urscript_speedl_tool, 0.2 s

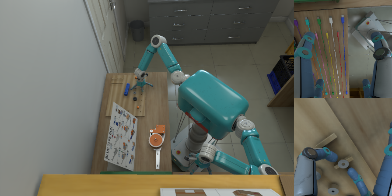R -123 1461 1070, 0 100 0, 16 0 -99, 30, tips 0 -22 111, 96 0 108, 0 22 111, -96 0 108. L 239 1171 309, 0 100 0, -66 0 75, 126, tips 0 73 123, 73 0 123, 0 -73 123, -73 0 123. Camera 1476, -4 83 55, 100 5 0

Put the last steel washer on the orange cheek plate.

speedl(in_tool([0.000, 0.000, 0.000, 0.00, 0.00, 0.00]), a=5) # right
rq_move(214) # right
set_thumb([0.000, 0.027, 0.001]) # right
set_index([0.000, 0.000, 0.000]) # right
set_middle([0.000, -0.026, 0.000]) # right
set_ring([0.000, 0.000, 0.000]) # right
speedl(in_tool([0.000, 0.000, 0.000, 0.00, 0.00, 0.00]), a=5) # left
rq_move(0) # left
set_thumb([0.000, 0.000, 0.000]) # left
set_index([0.000, 0.000, 0.000]) # left
set_middle([0.000, 0.000, 0.000]) # left
set_ring([0.000, 0.000, 0.000]) # left
